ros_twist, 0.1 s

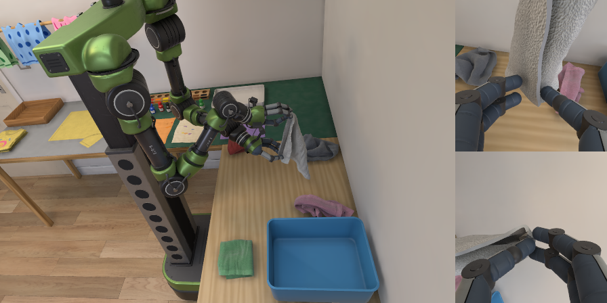R 530 -46 411, 96 20 -17, 22 -22 95, 0, tips 0 -4 142, 12 10 147, -12 3 143. L 489 -32 213, 84 7 -53, 8 -100 0, 21, tips 0 20 146, 12 -19 147, -12 -18 146. Base. Camera 508 -933 1062, -18 73 -66, 98 9 -17

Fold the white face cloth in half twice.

right_twist: {linear: {x: 0.000, y: 0.000, z: 0.000}, angular: {x: 0.00, y: 0.00, z: 0.00}}
right_gripper: {position: 0.000}
right_thumb: {thumb_x: 0.000, thumb_y: 0.000, thumb_z: 0.000}
right_index: {index_x: 0.000, index_y: 0.000, index_z: 0.000}
right_middle: {middle_x: 0.000, middle_y: 0.000, middle_z: 0.000}
left_twist: {linear: {x: -0.003, y: 0.036, z: 0.000}, angular: {x: 0.00, y: 0.00, z: 0.00}}
left_gripper: {position: 0.022}
left_thumb: {thumb_x: 0.000, thumb_y: 0.000, thumb_z: 0.000}
left_index: {index_x: 0.000, index_y: 0.000, index_z: 0.000}
left_middle: {middle_x: 0.000, middle_y: 0.000, middle_z: 0.000}
cmd_vel: {linear: {x: 0.000, y: 0.000}, angular: {z: 0.00}}
